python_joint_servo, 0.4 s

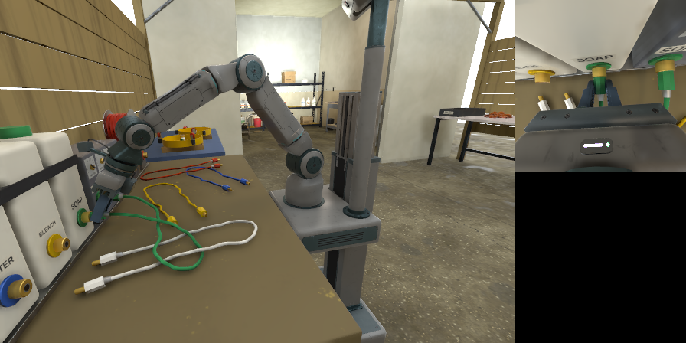R joints -13 31 11 88 -22 33 37, 691 213 78, 50 9 -86, 1 -100 -9, 21. Torso joints 410. Base. Camera 408 801 350, -19 -93 -32, -98 21 -3
arm.servo_j([-0.220, 0.549, 0.197, 1.532, -0.379, 0.567, 0.640])
arm.gripper.move(0.021)
torso.move(0.410)
base.move(0.000, 0.000, 0.000)

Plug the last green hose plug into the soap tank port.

arm.servo_j([-0.222, 0.546, 0.196, 1.534, -0.379, 0.573, 0.643])
arm.gripper.move(0.036)
base.move(0.000, 0.000, 0.002)
